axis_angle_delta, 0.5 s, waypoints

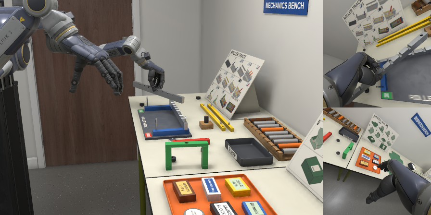R 419 -417 308, 0 0 -100, 100 0 0, 96, tips 15 -12 123, 21 106 124, 4 106 125, -13 107 122, -28 104 102. L 461 372 127, 0 0 -100, -81 -58 0, 9, tips 16 -35 124, 21 -59 126, 4 -57 125, -12 -55 122, -27 -54 109. Base. Camera 691 -1272 511, -12 95 -28, 99 12 -2

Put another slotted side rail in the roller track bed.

right position: 0.0 -0.1 0.0; rotation: 0.88 -0.47 -0.06 0.1
left position: -0.6 -14.4 -0.3; rotation: -0.01 0.00 -1.00 26.9; gripper: 0.0; thumb: -0.2 -1.9 -0.7; index: -0.1 1.3 -0.5; middle: 0.0 0.4 -0.2; ring: 0.0 0.3 -0.2; little: 0.0 0.0 0.0
base: 0.0 0.0 0.0
